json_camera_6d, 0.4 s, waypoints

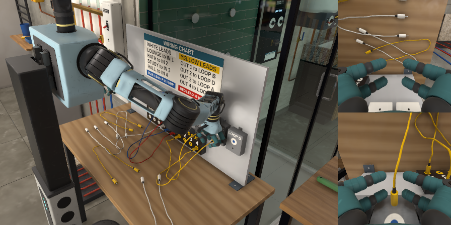R 176 142 1193, 0 87 49, -62 -38 68, 24, tips 19 -20 110, 19 20 109, -19 20 109, -19 -20 109. L -340 -101 1580, 2 86 50, -61 -39 69, 24, tips 19 20 109, 19 -20 109, -19 -20 109, -19 20 109. Base. Camera 884, 1 -87 -49
{"right": {"position": [0.176, 0.142, 1.193], "rotation": [-0.782, 0.309, -0.542, -0.624, -0.384, 0.681], "gripper": 0.024, "thumb": [0.019, -0.020, 0.110], "index": [0.019, 0.020, 0.109], "middle": [-0.019, 0.020, 0.109], "ring": [-0.019, -0.020, 0.109]}, "left": {"position": [-0.340, -0.101, 1.580], "rotation": [-0.789, 0.320, -0.524, -0.614, -0.387, 0.688], "gripper": 0.024, "thumb": [0.019, 0.020, 0.109], "index": [0.019, -0.020, 0.109], "middle": [-0.019, -0.020, 0.109], "ring": [-0.019, 0.020, 0.109]}, "base": [0.000, 0.000, 0.000]}

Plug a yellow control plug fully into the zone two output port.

{"right": {"position": [0.132, 0.138, 1.151], "rotation": [-0.781, 0.333, -0.528, -0.623, -0.383, 0.682], "gripper": 0.025, "thumb": [0.019, -0.020, 0.109], "index": [0.019, 0.021, 0.109], "middle": [-0.019, 0.020, 0.109], "ring": [-0.019, -0.020, 0.109]}, "left": {"position": [-0.309, -0.064, 1.580], "rotation": [-0.955, 0.153, -0.254, -0.296, -0.471, 0.831], "gripper": 0.024, "thumb": [0.019, 0.021, 0.109], "index": [0.019, -0.021, 0.109], "middle": [-0.019, -0.021, 0.109], "ring": [-0.019, 0.021, 0.109]}, "base": [0.000, 0.000, 0.000]}
